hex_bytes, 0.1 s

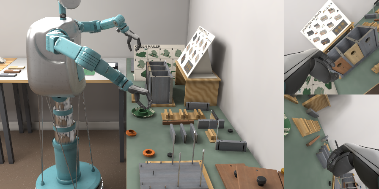R 29 655 1498, 27 86 -42, 96 -26 10, 0, tips 17 43 119, 22 56 123, 6 54 121. L -52 486 2141, 0 100 0, -100 0 -4, 22, tips 15 -28 125, 21 -65 126, 4 -65 126. Base. Camera 788, 1 36 93, 100 -2 0

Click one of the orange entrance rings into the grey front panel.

800800800800800800E4F7FA81D8057F77ED7FC8017E6801800800800800800800C60800800800800800800800800800800800800
